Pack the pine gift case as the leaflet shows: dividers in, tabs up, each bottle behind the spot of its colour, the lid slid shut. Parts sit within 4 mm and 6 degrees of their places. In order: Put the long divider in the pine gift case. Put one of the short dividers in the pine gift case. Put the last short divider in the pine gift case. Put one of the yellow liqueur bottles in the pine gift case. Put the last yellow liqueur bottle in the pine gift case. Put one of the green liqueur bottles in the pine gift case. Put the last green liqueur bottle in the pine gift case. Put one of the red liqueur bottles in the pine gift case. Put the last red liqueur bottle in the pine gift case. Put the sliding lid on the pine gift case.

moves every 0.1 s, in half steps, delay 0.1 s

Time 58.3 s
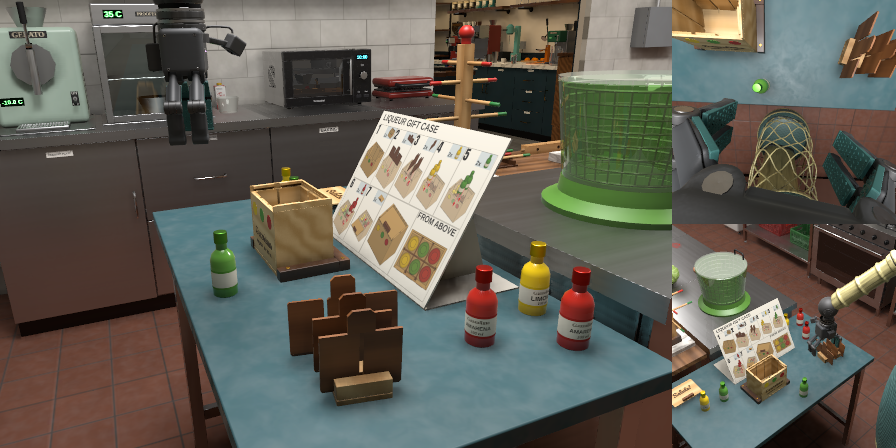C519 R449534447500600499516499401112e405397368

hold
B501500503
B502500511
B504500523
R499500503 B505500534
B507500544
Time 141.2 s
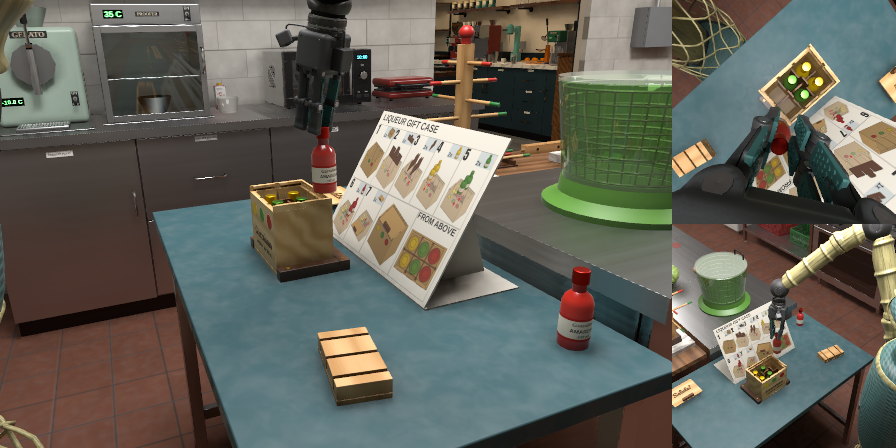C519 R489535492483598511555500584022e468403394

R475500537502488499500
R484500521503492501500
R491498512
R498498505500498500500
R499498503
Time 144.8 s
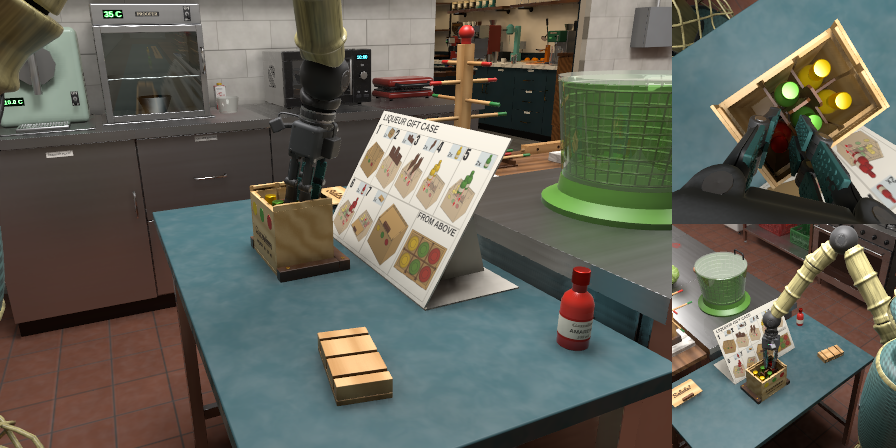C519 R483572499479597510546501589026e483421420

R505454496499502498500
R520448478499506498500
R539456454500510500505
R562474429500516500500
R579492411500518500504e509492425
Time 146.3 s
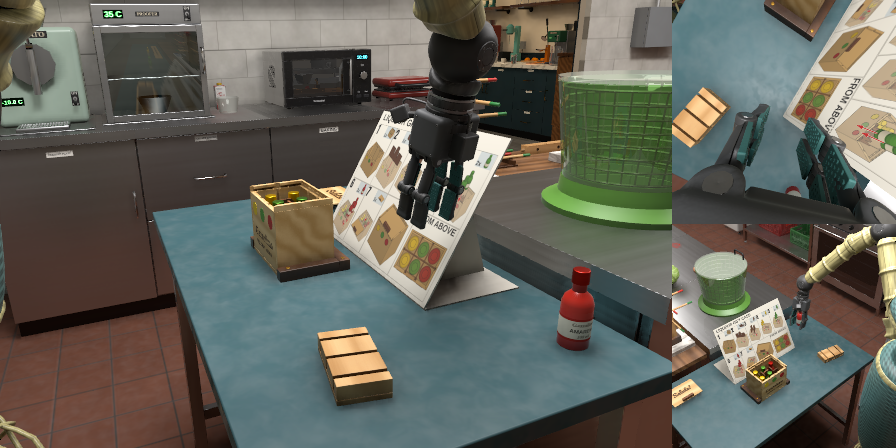C519 R536561442486597518580500560048e488419371

R604504429497522499500
R610504440497522499500
R615504453499522496500
R615504465499522496503e536534511
R597502480499518498500
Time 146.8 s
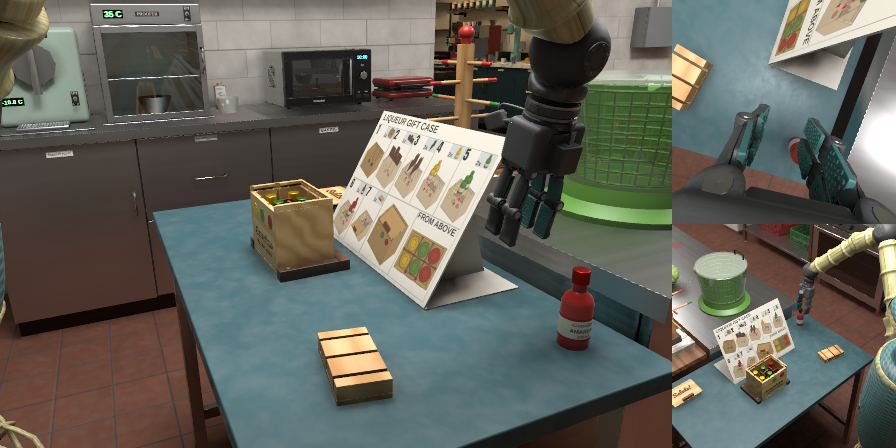C519 R565562426490598519591500542048e494427362

R575502490499512498500
R549500495499508498500
R527498499499506498500
R513500502
R505498502
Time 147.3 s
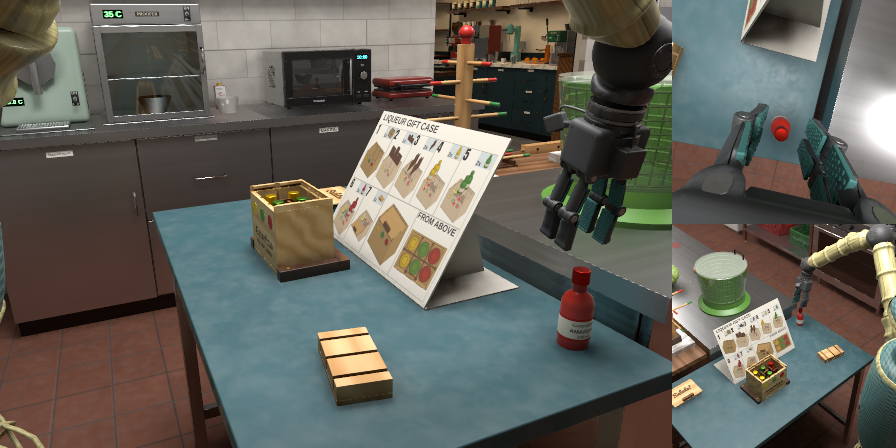C519 R581563424492598520594501534051e501434365

R503498501
hold
hold
hold
hold
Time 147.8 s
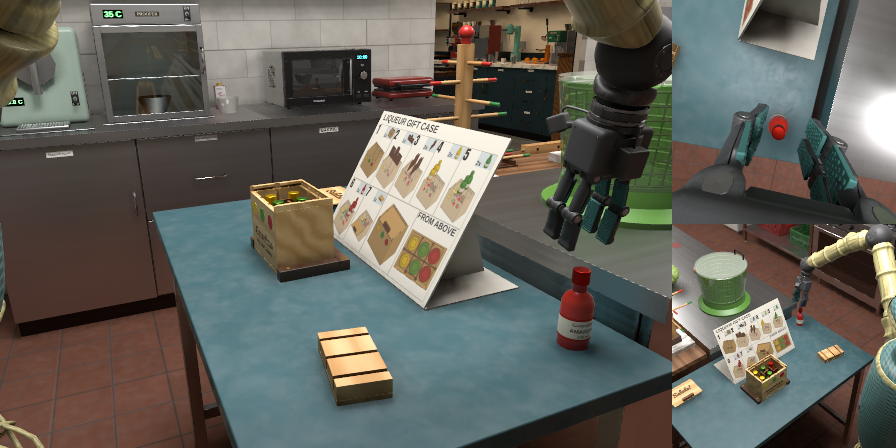C519 R582563424493598520594500534051e502434365

hold
hold
R498518501500502500489
R497536503499502498487
R497544503
R499536503
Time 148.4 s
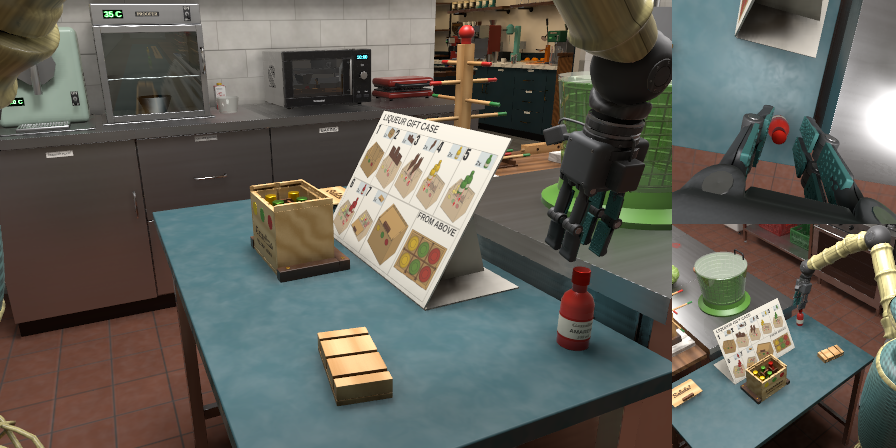C519 R581568424493598519594500533038e503436366

R498526501500500500500
R498516501
R498508501
hold
hold
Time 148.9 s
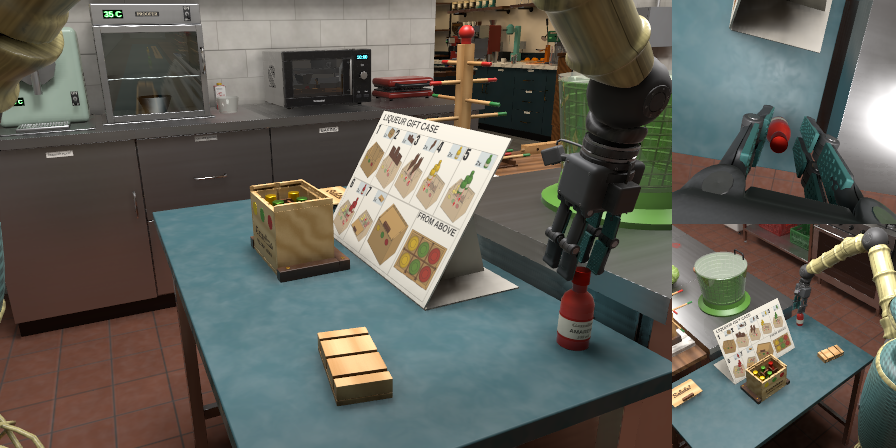C519 R581574424493598519594500533038e506440367

R498498501500500500463
R498498501
hold
hold
hold
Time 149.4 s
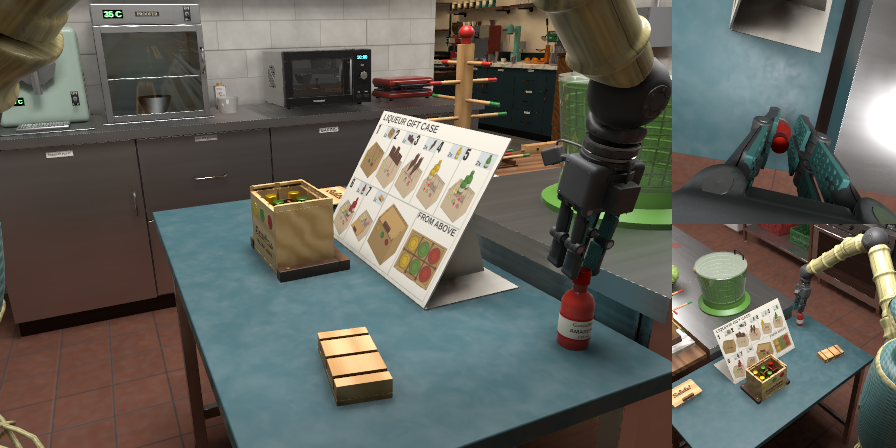C519 R581574424493598519594500533022e506440367

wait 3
R496478501
R491456503
R464444513500504500500
R434442523500508500500
R410440534499512498500
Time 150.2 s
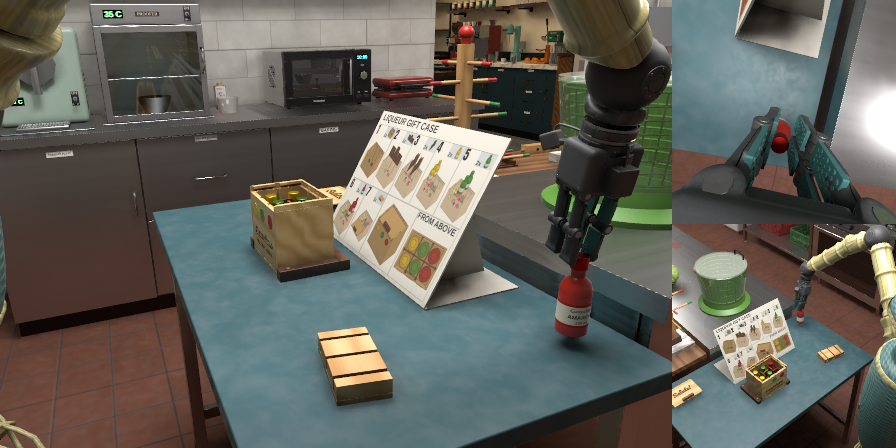C519 R579567425493598520595500532022e502434367

R396438541498514501500
R390436543498516501500
R390436543498514501500
R392440543500514500500
R396444541501514502500
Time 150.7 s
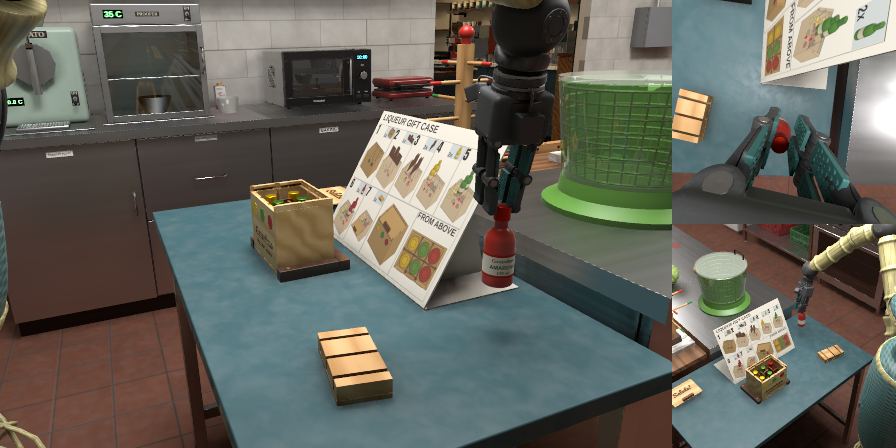C519 R553552434497598520598499519022e481412373

R400450542501516502500e425450527
R407458544501516502500e422450536
R410464551501516502500e424456542
R406466565501514502500e426462548
R402470575499514503500
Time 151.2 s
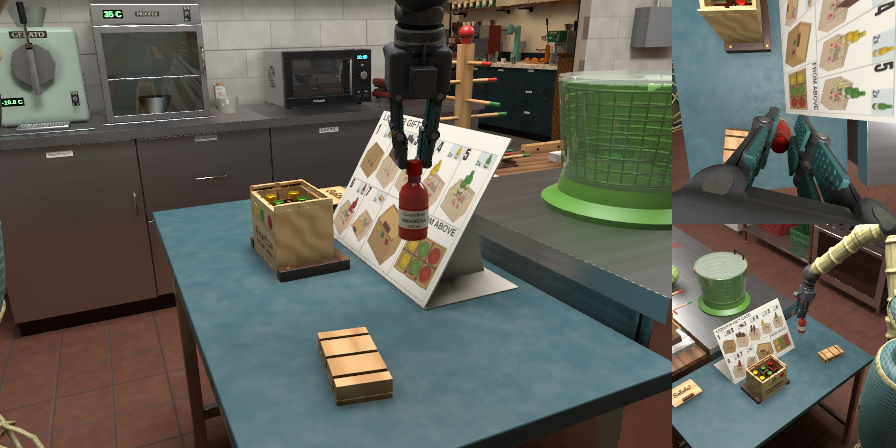C519 R525539446500598521600499504022e459397381

R405476580498516501500
R414486586500516500500
R420494590503514501500
R421496594501514502500
R421498594501514502500
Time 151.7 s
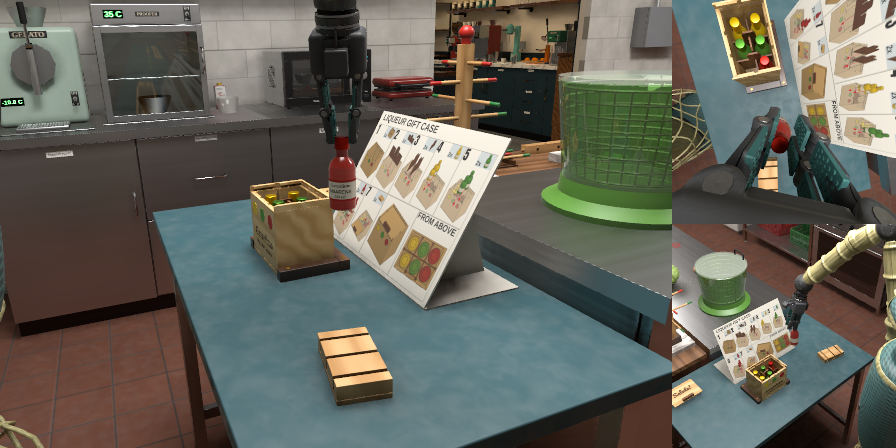C519 R500534468503598520599499489022e440390398

R422500596501514502500e439498579
R428500589500514500500
R443500573500510500500
R457500553503508501500
R473498533
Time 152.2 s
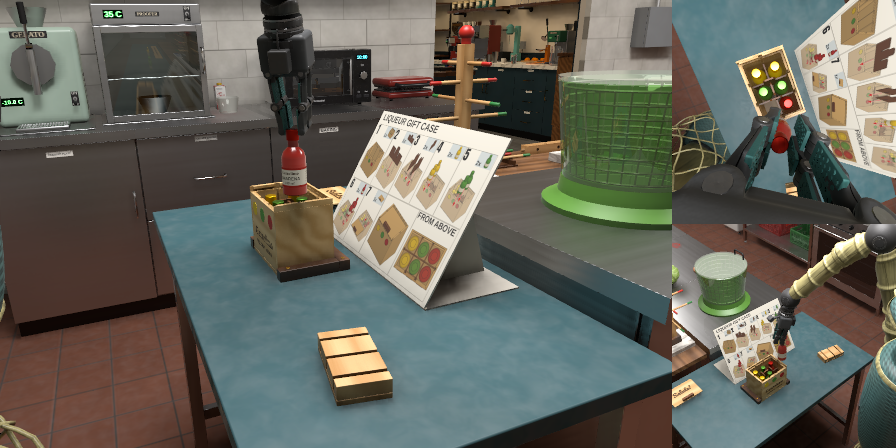C519 R481535491505598519597499477022e423390419

R486498520501502502500
R492498513500502500500
R494498508
R497498503
hold
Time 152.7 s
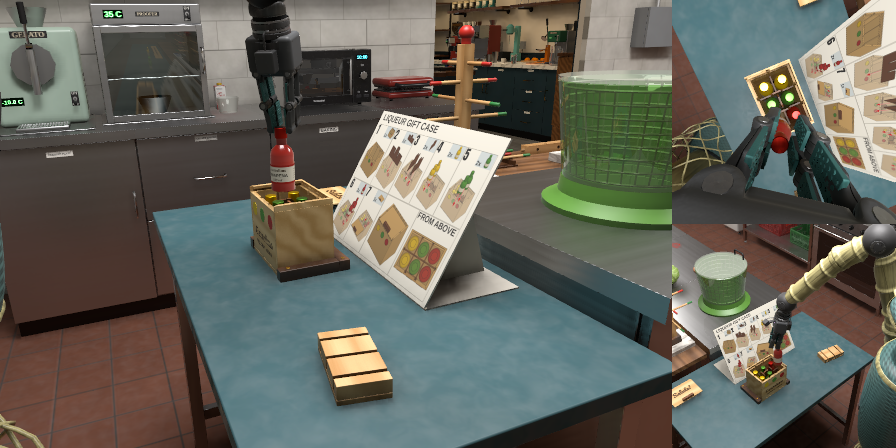C519 R476535496506598520596500474022e419391422

hold
hold
R500514500
R502530499502498499500
R504538499
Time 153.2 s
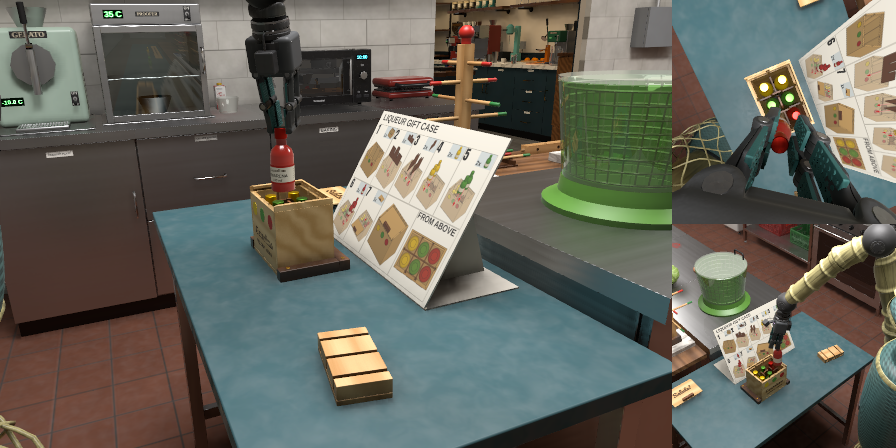C519 R476536496506598520597500474022e420391423

R503538497
R499538498
R496538499
R498540501
R500544500
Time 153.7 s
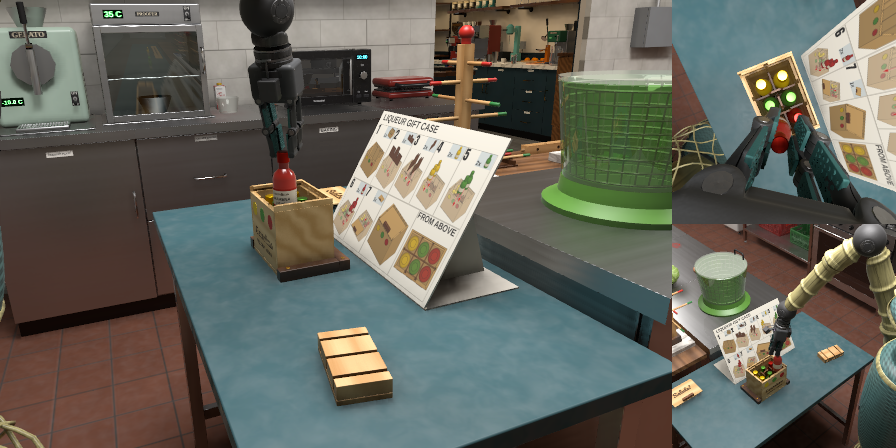C519 R477547496506598521597500475022e429394427

R500548500
R499552498
R499556498
R500556500
R500548500
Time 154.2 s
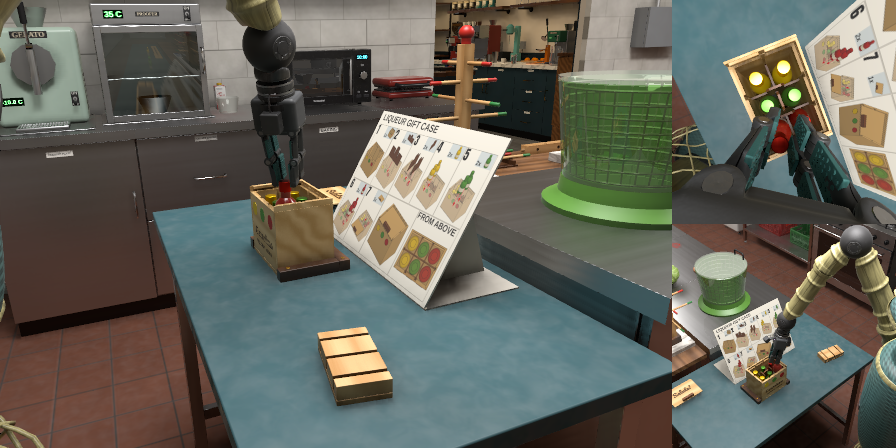C519 R477561496506598521597500475022e439400435

R497536499
R497524499
R499518498
R500514500
R500512500
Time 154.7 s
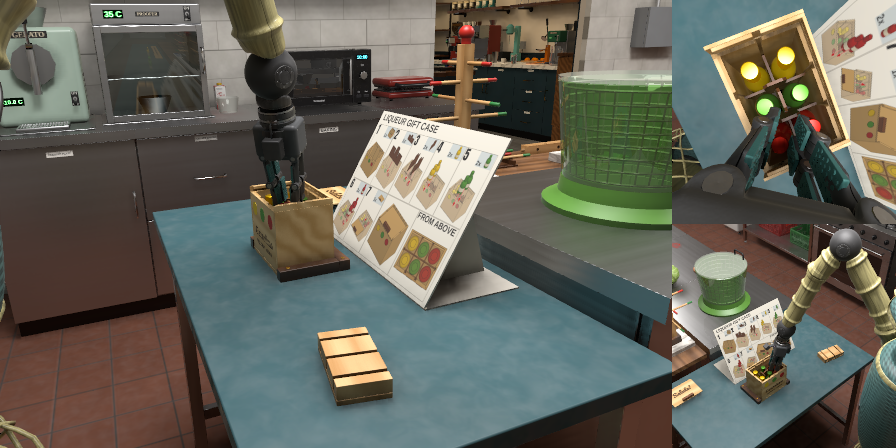C519 R477571496506598521597500475022e446406440

R500506500
R499502498
hold
hold
R499502498499500498510
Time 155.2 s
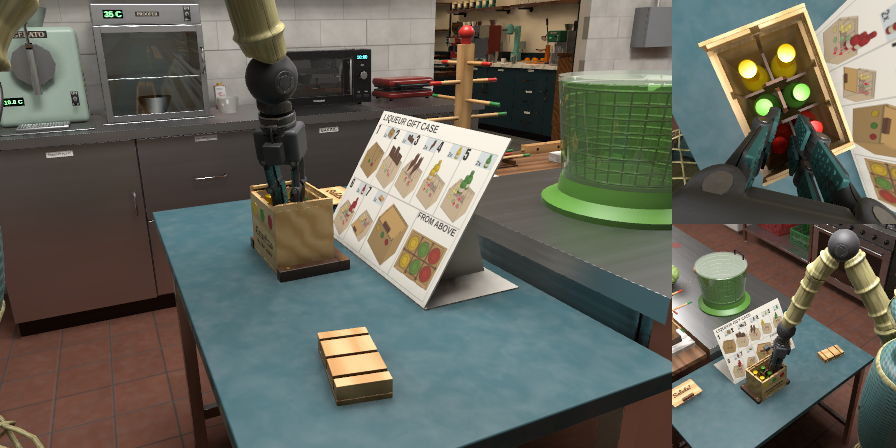C519 R477572496505598521597500475022e448407440

R499500498499500498505
R499498498
R499496496
R499478498
R499456503498500501500
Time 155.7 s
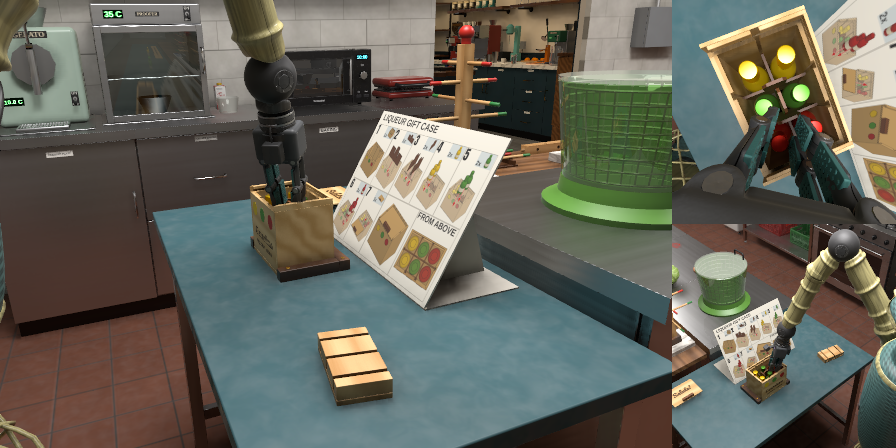C519 R477572496506597521597499475026e447406440

R500448525498496501500
R504454558496490499505e454494521
R509476592494484500500e462514554
R511494615494480500505
R512502623494478500500
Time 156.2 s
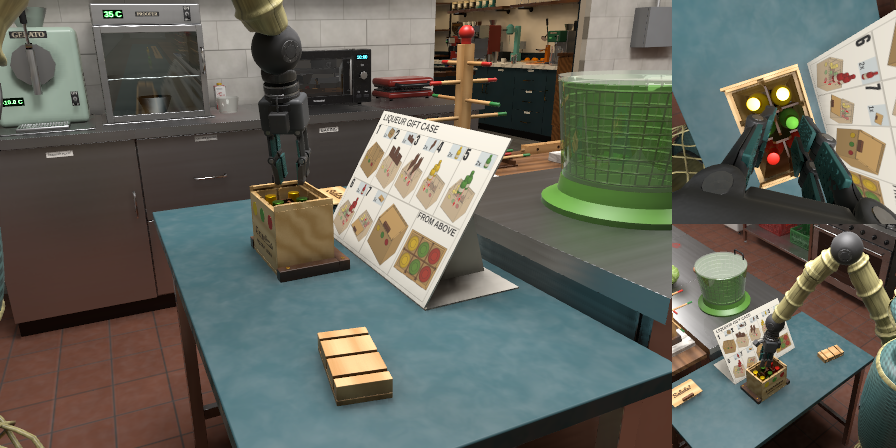C519 R478561511504598518599499483035e436404443

R511502621494478500503
R511504621494480500500
R511510621493480498500
R511518621495478498500e501566576
R511522621496478499500
